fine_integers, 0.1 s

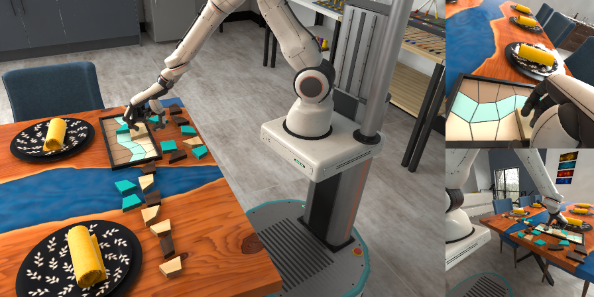R 502 -410 41, 13 20 -97, 83 -56 0, 29, tips 23 31 156, 23 101 157, 9 61 105, -14 57 94, -30 55 85. Base. Camera 897 762 798, -44 -69 -57, -84 54 0
50169,-41012,4083,-26604,-14104,-3165,2917,2254,3098,15568,2325,10149,15690,915,6141,10487,-1440,5709,9393,-3030,5517,8465,0,0,0

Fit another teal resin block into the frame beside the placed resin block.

47614,-35331,3714,-25114,-16279,-3171,2908,2245,3077,15568,2339,10171,15679,916,6141,10498,-1445,5716,9387,-2989,5508,8470,0,13,1
